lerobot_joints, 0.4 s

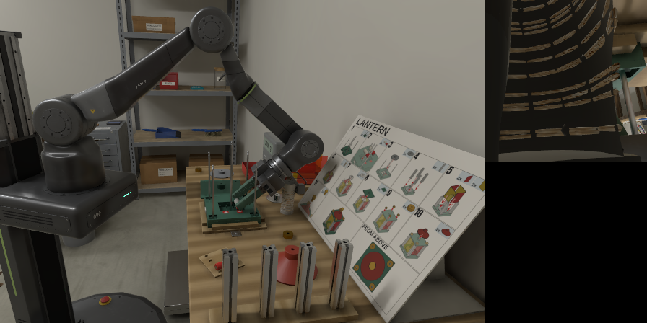R joints -18 66 65 -5 99 -5, 510 57 47, -70 -32 -64, 41 -91 0, 49. Torso joints 479. Base. Camera 688 -660 406, -22 92 -32, 97 24 3
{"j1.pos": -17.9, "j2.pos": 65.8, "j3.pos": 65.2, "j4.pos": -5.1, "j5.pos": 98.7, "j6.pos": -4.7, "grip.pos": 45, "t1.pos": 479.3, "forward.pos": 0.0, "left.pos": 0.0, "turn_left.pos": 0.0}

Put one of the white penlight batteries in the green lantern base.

{"j1.pos": -17.9, "j2.pos": 65.9, "j3.pos": 65.3, "j4.pos": -4.9, "j5.pos": 98.3, "j6.pos": -4.9, "grip.pos": 59, "t1.pos": 479.0, "forward.pos": 0.0, "left.pos": -0.1, "turn_left.pos": 0.0}
